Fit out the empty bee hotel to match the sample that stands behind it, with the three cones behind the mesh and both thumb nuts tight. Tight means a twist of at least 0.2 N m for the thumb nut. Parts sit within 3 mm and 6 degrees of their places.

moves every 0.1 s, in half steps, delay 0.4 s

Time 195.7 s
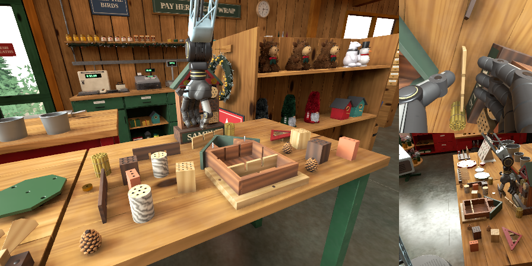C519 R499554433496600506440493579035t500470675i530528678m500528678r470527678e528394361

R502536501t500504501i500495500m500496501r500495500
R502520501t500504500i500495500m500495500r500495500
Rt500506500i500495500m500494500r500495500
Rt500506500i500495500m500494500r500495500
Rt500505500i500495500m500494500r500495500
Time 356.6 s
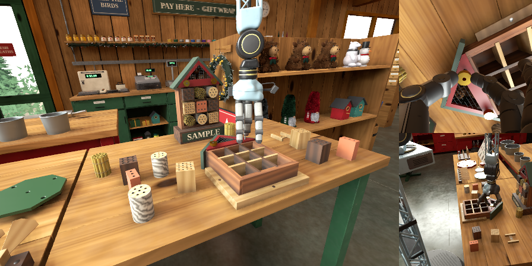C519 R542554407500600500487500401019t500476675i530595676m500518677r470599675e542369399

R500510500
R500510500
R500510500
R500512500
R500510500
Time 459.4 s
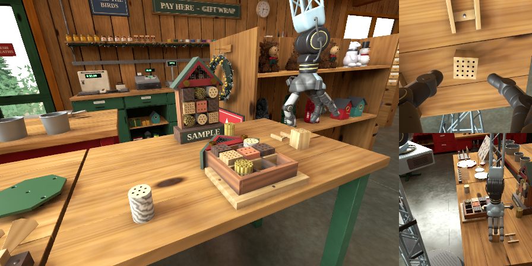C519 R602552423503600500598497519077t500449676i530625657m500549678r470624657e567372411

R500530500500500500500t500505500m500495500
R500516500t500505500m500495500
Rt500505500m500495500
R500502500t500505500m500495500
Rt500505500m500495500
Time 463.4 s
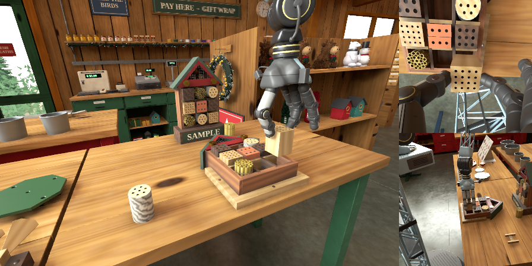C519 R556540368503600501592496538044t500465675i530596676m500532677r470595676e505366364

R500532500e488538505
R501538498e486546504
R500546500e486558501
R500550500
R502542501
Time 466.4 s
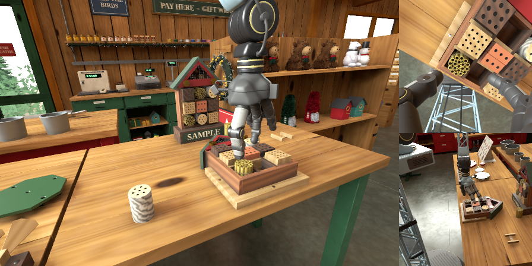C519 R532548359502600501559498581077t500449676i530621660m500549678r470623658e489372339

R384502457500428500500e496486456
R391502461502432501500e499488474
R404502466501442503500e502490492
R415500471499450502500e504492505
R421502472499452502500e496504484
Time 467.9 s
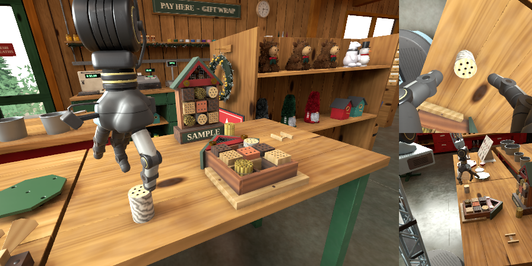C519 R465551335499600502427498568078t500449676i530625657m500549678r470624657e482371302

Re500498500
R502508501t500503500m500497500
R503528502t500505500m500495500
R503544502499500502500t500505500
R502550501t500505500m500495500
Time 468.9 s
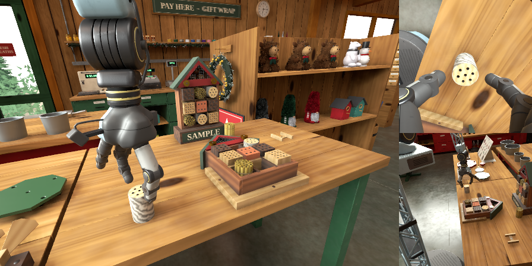C519 R466560335498600502427497569067t500454676i530625657m500544678r470624657e481377309

Rt500505500m500495500
Rt500505500m500495500
Rt500505500m500496500
Rt500505500m500501500
Rt500507499i500498502m500489498r500498502
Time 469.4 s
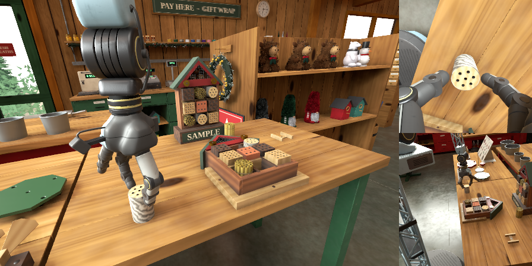C519 R465562335498600502427497568053t500461676i530625657m500537678r470624657e480379312

R500498500t500515496i500493506m500475493r500493506
R500480500t500522492i500493506m500463486e503484483
R500456500i500492506m500465487r500492506e507464469
R500424500t500524492i500492506m500464486r500492506e514438453
R503402502t500523493i500492506r500492506e521422441
R516390505500506500500i500492505r500492505e531410444
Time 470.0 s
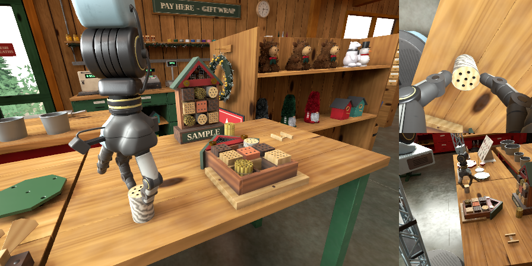C519 R465562335498600502427497568045t500465676i530623659m500533678r470622659e480379312

R535394511498516499500i500492505r500492505
R569430525498530499500i500492505r500492505
R595470536499542497500i500492505r500492505e527454567
R605500539499546497500i500492504r500493504e517480573
R593504532499540497500e501502522
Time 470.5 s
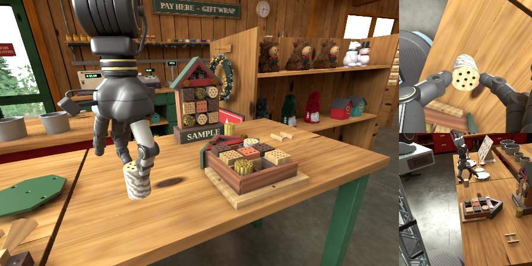C519 R466543335497600502428496569044t500466675i530610668m500533678r470610669e485363303

R584504527498536499500e491514488
R591502526500540500500i500496501e490518489
R609504539501548498500e490522508
R621506546501552498500
R622506545499554497500
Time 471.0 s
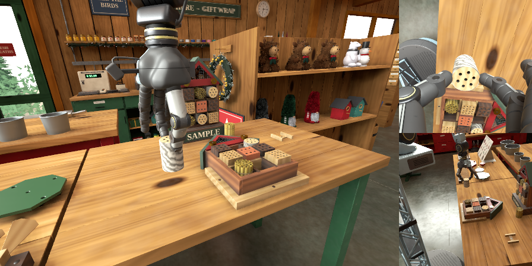C519 R487534343498600502454497589044t500466675i530598675m500533678r470599675e491352312

R622504542501554498500
R623504543501554498500
R617504542501550498500e503534574
R606504537500546500500e509530582
R577512527500534500500e504534563
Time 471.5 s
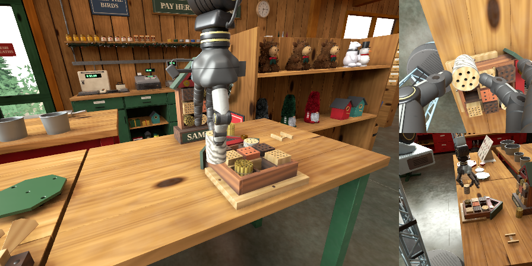C519 R514535352500600503494497600044t500466675i530594676m500533678r470598675e488359315

R545524515501520498500e498542538
R516522505e493532512
hold
R500502500500500500500
hold
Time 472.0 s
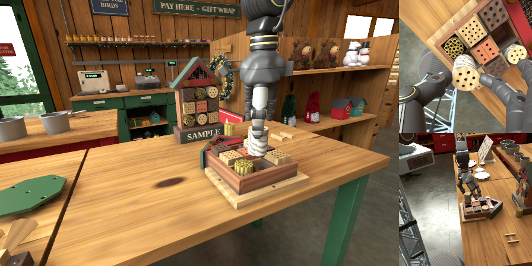C519 R541537362501600503534497594044t500466675i530594676m500533678r470598675e488367332

hold
R500514500502500501500
R502528501504498500500
R503536499
R498532499
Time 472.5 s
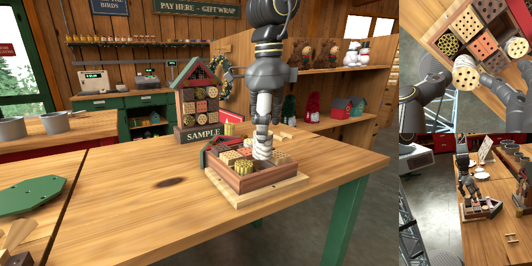C519 R543540362502600503537496593044t500466675i530594676m500533678r470598675e488371334

R500530500
R502532501
R500538500
R498544499
R500540500
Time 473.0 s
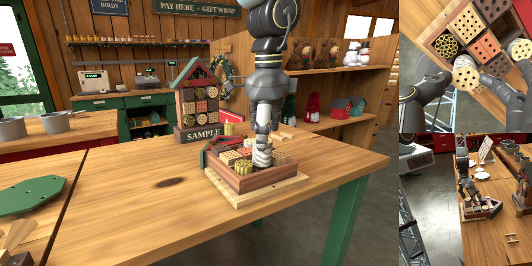C519 R543546362502600505537495593044t500466675i530594676m500533678r470598675e484380331

R502528501
R502514501
R500504500
hold
hold
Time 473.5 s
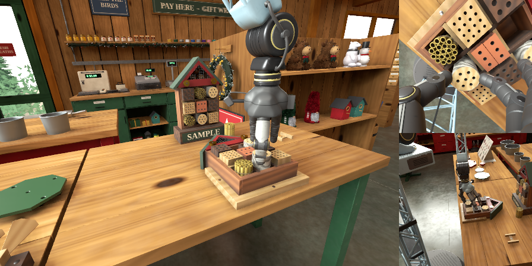C519 R543556362502600505537495593044t500466675i530594676m500533678r470598675e482391331

hold
Rt500512497m500481495
R500498500t500499500m500499500
Rm500501500
R500498500
Rt500500499
R500494500t500499500i500502499m500501500r500502499
R500476500t500495500i500506498m500504500r500505497e511470513
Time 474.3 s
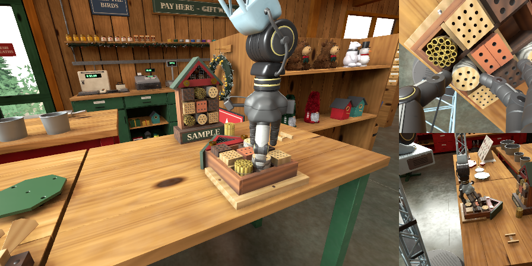C519 R543558362502600505537495593045t500465676i530594676m500534678r470598675e481393331

R500456504500496500500t500494500i500517491m500505500r500515491e513448510
R500450528500478500500t500496500i500520489r500516490e512450507
R497456552498458499500i500519488m500502500r500515489e509466505
R497474572498440499500i500513490r500512491
R494492585498432499500i500508493r500509493
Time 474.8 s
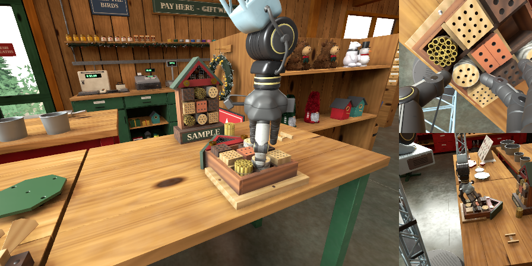C519 R543556362502600505537495593050t500463675i530596675m500536678r470600674e482391331

R495502587500428500500i500505495
R495502587500428500500i500504497r500502498
R495502587503428499500
R495504587503428499500
R495504587503426499500
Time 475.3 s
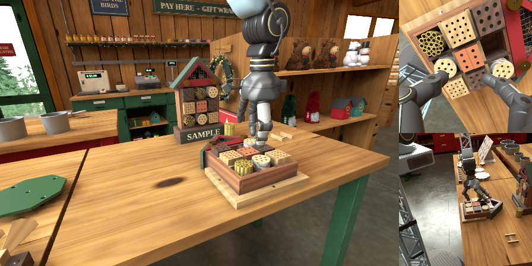C519 R542547373500600505505495600057t500459675i530620661m500540678r470621660e483386333

R495502587503428499500
R495502587503428502500e503550523
R495502587503428502500e505552524
R495502587504428500500
R494502589504428500500
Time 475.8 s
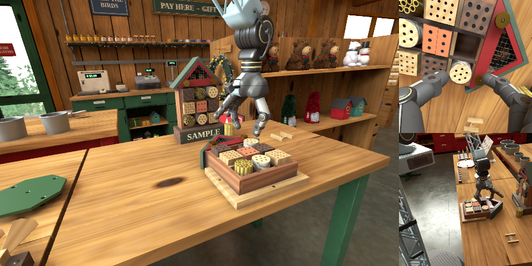C519 R540548398498600504439496579057t500459675i530625657m500540678r470624657e483398337

R495500587506428501500
R496502589506428501500e517544538
R495502587506428501500e518546536
R495502587506428501500e522546541
R495502587507428500500e524538542
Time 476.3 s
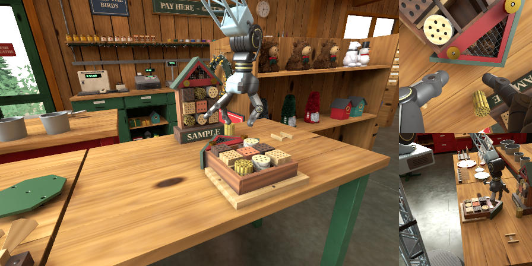C519 R539548420495600504404495526057t500459675i530625657m500540678r470624657e485410344

R497504587507428500500e528538547
R493502582506432501500e529534545
R497502572506440501500e525536533
R499508553506458501500e517568510
R499514532504476500500e508596482
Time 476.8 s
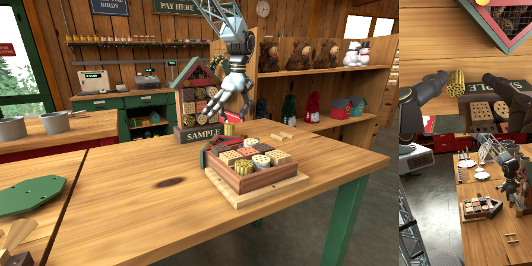C519 R537549442493600504407495463057t500459675i530625657m500540678r470624657e490421355

R497514512503488502500e504582474
hold
hold
hold
hold
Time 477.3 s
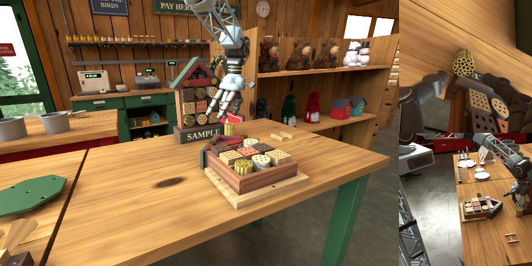C519 R537551458491600503433497426057t500459675i530625657m500540678r470624657e495435360

R500516500t500498500m500501500
R501534503
R501544503
R499538502m500501500e509528501
R499532497e507526497
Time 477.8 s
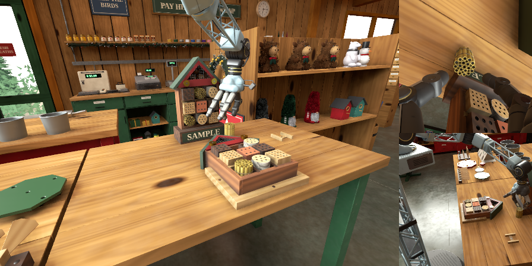C519 R536551458490599504434497425057t500459675i530625657m500540678r470624657e496440358

R501528498501500498500
R500516500
hold
R500500500
hold
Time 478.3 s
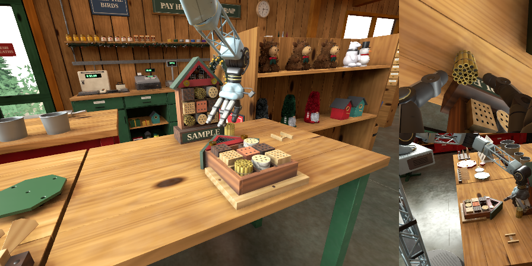C519 R536560458490599504434497425060t500457675i530625657m500541678r470624657e498446359

hold
hold
Rt500501500m500498500
Rt500504500m500495500
hold
Rt500504500m500495500
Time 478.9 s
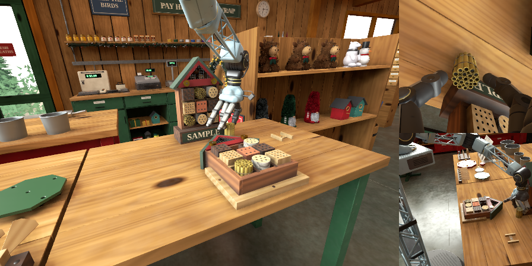C519 R536563458491599504434497425060t500457675i530625657m500541678r470624657e498447359

Rt500504500m500495500
Rt500504500m500495500
Rt500504500m500495500
Rt500499500m500499500
Rt500507499i500498502m500487497r500497502
Rt500516496i500495505m500474491r500493506
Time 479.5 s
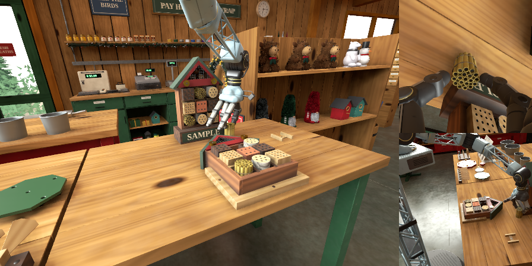C519 R536563458491599504434497425049t500462675i530625657m500534678r470624657e498447359

R500496500t500524493i500491507m500466487r500492506
R501478498i500492507r500492506
R500454500t500524493i500492506m500466487r500492506
R500422500i500492506r500492505e482456494
R501400498500502500500i500492505r500492505e478446489
R499388483498510499500i500492505r500492505e471436478
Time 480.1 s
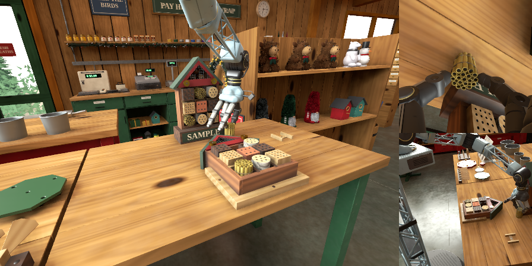C519 R536562458491599504434497425043t500464675i530619662m500530677r470619662e498447359

R498394464498520499500i500494504r500492505e466434463
R493432426497538498500i500493504r500492505e457448435
R492472393497554498500i500496502r500491504e453460411
R489502370497564498500e451468394
R490504368498568496500i500498501r500496502e455468387
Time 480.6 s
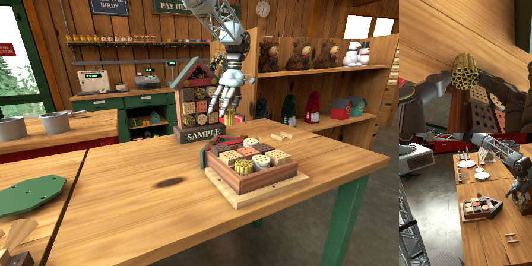C519 R536546458491599505433498425042t500465675i530608670m500530677r470608669e493435357

R491506369498568496500i500497501e461464389
R491506369498566499500e468460390
R490506368498566499500i500497501e473458389
R490506371498566499500i500496501e480458393
R490504380498562499500e486456401
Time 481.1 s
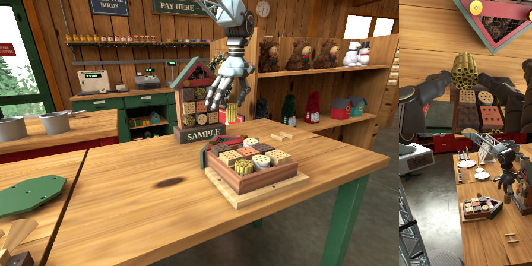C519 R534535432494600508407497464042t500465675i530601674m500530677r470595676e482424335

R492506395500554500500
R493516429501536498500
R497528461498518499500
R498522487498506499500
hold
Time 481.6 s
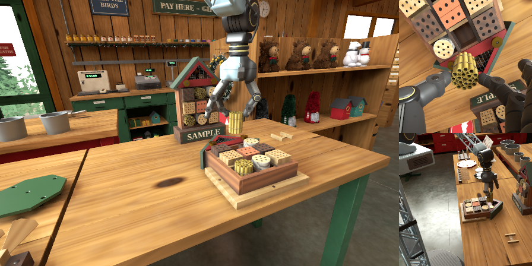C519 R532536400499600510402497521042t500465675i530594676m500530677r470595676e476414307

R500500500
hold
hold
hold
hold
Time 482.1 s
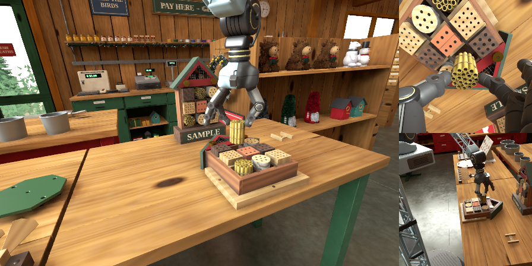C519 R531540390502599510408498538042t500465675i530594676m500530677r470595676e475412300

hold
R501500503
hold
hold
hold
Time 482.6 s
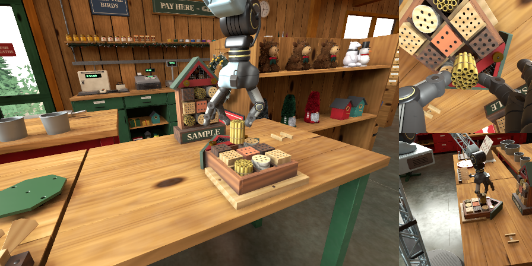C519 R531540390502599510407498538042t500465675i530594676m500530677r470595676e475412300

R500514500
R500530500501498498500
R500536500
R498532499
R500528500
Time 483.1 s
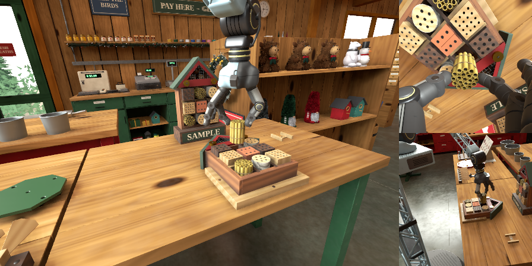C519 R531540390502599510407498538042t500465675i530594676m500530677r470595676e475412300

R500528500e502526501
R500534500e503534499
R500540500
R500536500
R502526501
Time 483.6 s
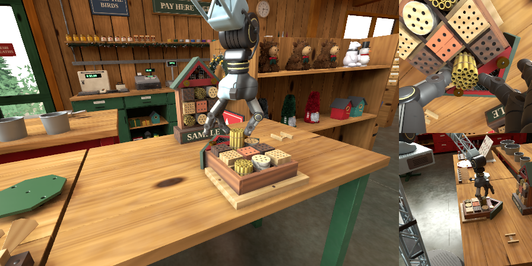C519 R531548390503599510407499537042t500465675i530594676m500530677r470595676e475418301

R502514501
R500504500
hold
hold
R500498500t500512497m500482495
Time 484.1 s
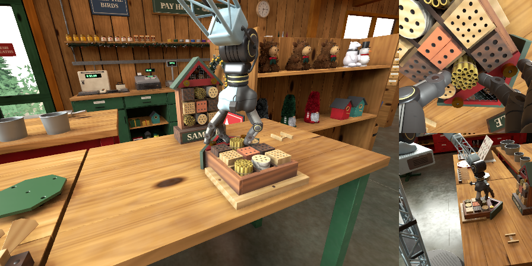C519 R531556390503599510407499537042t500465675i530594676m500530677r470595676e476425301

R500496500t500501500m500499500
Rt500499500m500501500
hold
Rt500499500
R500496500t500499500i500502499m500500499r500502499
R500480500t500495500i500504498m500505500r500504498
R501456498t500492500i500514493m500509500r500516491
